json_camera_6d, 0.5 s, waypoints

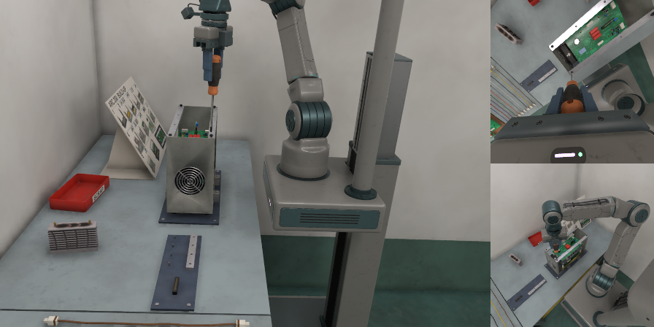R -84 -227 1140, -6 92 38, 49 -30 82, 32. Base. Camera 639, 6 -92 -38
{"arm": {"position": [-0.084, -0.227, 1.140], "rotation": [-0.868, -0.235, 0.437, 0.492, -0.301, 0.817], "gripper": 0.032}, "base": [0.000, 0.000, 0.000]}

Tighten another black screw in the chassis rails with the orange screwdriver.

{"arm": {"position": [-0.084, -0.226, 1.139], "rotation": [-0.921, 0.096, -0.378, -0.386, -0.371, 0.845], "gripper": 0.023}, "base": [0.000, 0.000, 0.000]}
